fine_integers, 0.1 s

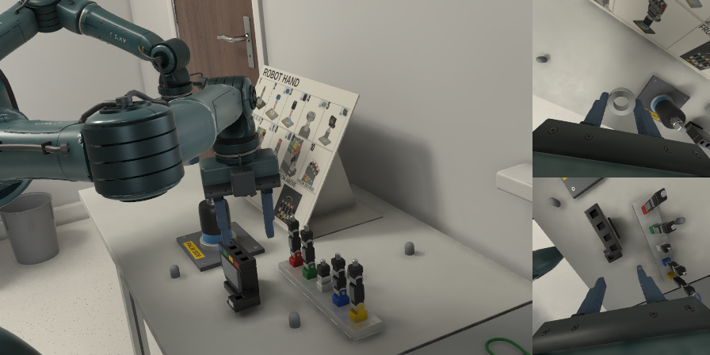R 380 -322 147, 1 0 -100, 91 -42 1, 56. L 484 80 149, 0 0 -100, 12 -99 0, 45. Base. Camera -57 -1090 567, 50 79 -36, 82 -56 -10
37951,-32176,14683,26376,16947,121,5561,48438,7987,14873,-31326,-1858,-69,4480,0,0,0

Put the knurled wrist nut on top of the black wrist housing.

37952,-32175,14697,26379,16948,131,5561,47320,2936,15373,-30763,-6760,-43,3500,0,-1,0
